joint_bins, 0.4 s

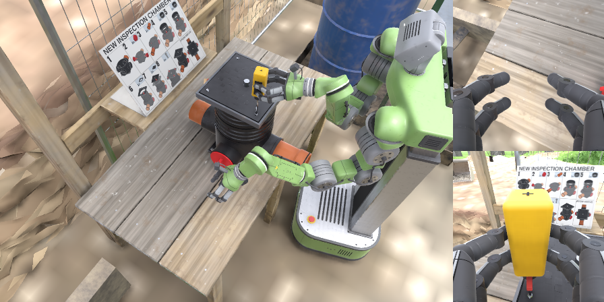R joints -63 28 69 59 -24 -114 149, 505 148 587, 97 -4 -24, -4 -100 0, 34, tips 18 -24 146, 18 26 146, -18 26 146, -18 -25 146. L joints 26 -4 82 55 48 -121 112, 589 414 278, 55 14 -82, 10 -99 -10, 45, tips 19 30 147, 18 -31 146, -18 -31 147, -18 31 147. Torso joints 521. Base. Camera 383 1004 1474, 15 -53 -83, -96 -27 0

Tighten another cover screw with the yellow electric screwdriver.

128 127 127 128 128 129 129 39 127 128 128 128 128 128 128 128 128 128 128 128 128 129 128 128 128 128 128 92 128 128 128 128 128 128 128 128 128 128 128 128 128 128 128 128
